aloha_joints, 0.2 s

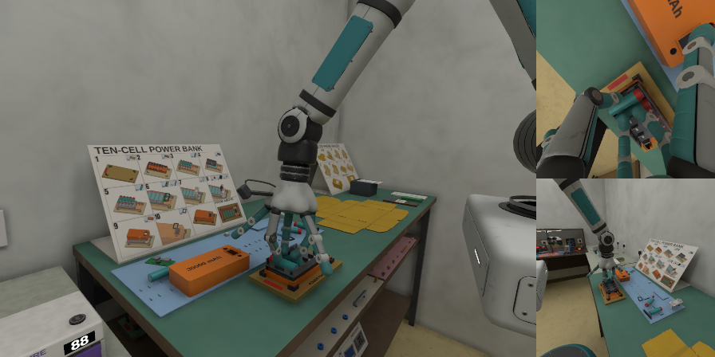R joints -7 18 129 14 32 92, 460 80 69, 1 13 -99, -14 -98 -13, 22, tips 0 -21 147, 111 -36 131, 12 13 145, -13 13 145, -112 -36 130. Torso joints 647. Base. Camera 221 526 305, 53 -83 -16, -84 -54 3
[-0.115, 0.315, 2.254, 0.251, 0.557, 1.612, 0.14, 0.000, -0.021, 0.147, 0.111, -0.036, 0.131, 0.012, 0.013, 0.145, -0.013, 0.013, 0.145, -0.112, -0.036, 0.130, 0.647, 0.000, 0.000, 0.000]

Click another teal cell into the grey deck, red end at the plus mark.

[-0.108, 0.312, 2.256, 0.255, 0.559, 1.601, 0.22, 0.000, -0.022, 0.147, 0.113, -0.037, 0.128, 0.014, 0.023, 0.149, -0.012, 0.025, 0.149, -0.112, -0.036, 0.130, 0.647, 0.000, 0.000, 0.000]
